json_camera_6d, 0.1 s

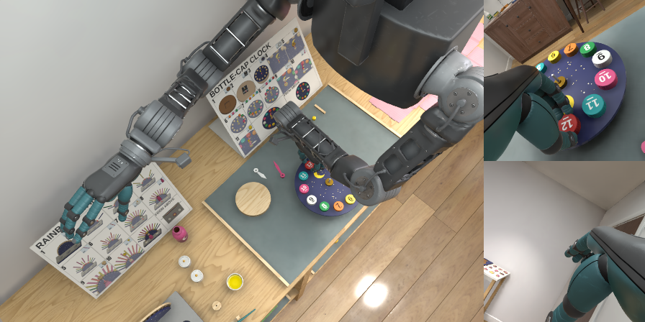R -267 122 836, -35 86 38, -49 18 -85, 96, tips 15 -12 123, 21 106 124, 4 106 125, -13 107 122. L 229 11 1493, 7 41 91, -78 -54 31, 24, tips 14 -26 124, 24 -64 125, 7 -65 125, -10 -43 55. Base. Camera 1439, -8 -41 -91
{"right": {"position": [-0.267, 0.122, 0.836], "rotation": [0.799, 0.484, -0.356, -0.491, 0.184, -0.852], "gripper": 0.096, "thumb": [0.015, -0.012, 0.123], "index": [0.021, 0.106, 0.124], "middle": [0.004, 0.106, 0.125], "ring": [-0.013, 0.107, 0.122]}, "left": {"position": [0.229, 0.011, 1.493], "rotation": [-0.618, 0.733, -0.284, -0.783, -0.541, 0.306], "gripper": 0.024, "thumb": [0.014, -0.026, 0.124], "index": [0.024, -0.064, 0.125], "middle": [0.007, -0.065, 0.125], "ring": [-0.010, -0.043, 0.055]}, "base": [0.000, 0.000, 0.000]}

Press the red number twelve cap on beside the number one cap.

{"right": {"position": [-0.267, 0.122, 0.837], "rotation": [0.799, 0.484, -0.356, -0.491, 0.184, -0.852], "gripper": 0.096, "thumb": [0.015, -0.012, 0.123], "index": [0.021, 0.106, 0.124], "middle": [0.004, 0.106, 0.125], "ring": [-0.013, 0.107, 0.122]}, "left": {"position": [0.228, 0.010, 1.490], "rotation": [-0.619, 0.733, -0.284, -0.783, -0.543, 0.305], "gripper": 0.009, "thumb": [0.015, -0.034, 0.122], "index": [0.023, -0.060, 0.124], "middle": [0.007, -0.061, 0.124], "ring": [-0.010, -0.043, 0.055]}, "base": [0.000, 0.000, 0.000]}
